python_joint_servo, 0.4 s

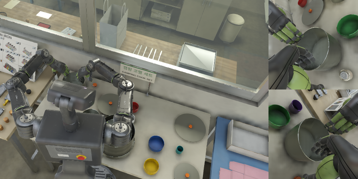R joints 82 5 -89 55 95 -56 -45, 588 62 134, 19 -14 -97, 6 99 -13, 59, tips 15 10 125, 21 84 125, 4 84 125, -12 85 122, -28 87 109. L joints 76 36 -74 54 104 -76 -88, 607 248 136, 21 11 -97, 11 98 14, 60, tips 15 -10 125, 21 -84 125, 4 -85 125, -12 -85 122, -28 -86 109. Torso joints 454. Base. Camera -484 -216 1441, 62 -4 -78, 5 -99 9
right.servo_j([1.433, 0.087, -1.561, 0.962, 1.658, -0.980, -0.780])
right.gripper.move(0.059)
right.move_thumb(0.015, 0.010, 0.125)
right.move_index(0.021, 0.084, 0.125)
right.move_middle(0.004, 0.084, 0.125)
right.move_ring(-0.012, 0.085, 0.122)
right.move_little(-0.028, 0.087, 0.109)
left.servo_j([1.332, 0.625, -1.299, 0.935, 1.824, -1.320, -1.539])
left.gripper.move(0.060)
left.move_thumb(0.015, -0.010, 0.125)
left.move_index(0.021, -0.084, 0.125)
left.move_middle(0.004, -0.085, 0.125)
left.move_ring(-0.012, -0.085, 0.122)
left.move_little(-0.028, -0.086, 0.109)
torso.move(0.454)
base.move(0.000, 0.000, 0.000)

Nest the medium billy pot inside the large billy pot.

right.servo_j([1.375, 0.102, -1.596, 0.962, 1.647, -0.914, -0.804])
right.move_thumb(0.015, 0.009, 0.125)
right.move_index(0.021, 0.084, 0.126)
right.move_middle(0.004, 0.084, 0.126)
right.move_ring(-0.013, 0.085, 0.122)
left.servo_j([1.260, 0.615, -1.293, 0.898, 1.815, -1.267, -1.599])
left.move_index(0.021, -0.085, 0.125)
left.move_ring(-0.012, -0.086, 0.122)
left.move_little(-0.028, -0.087, 0.109)
torso.move(0.455)
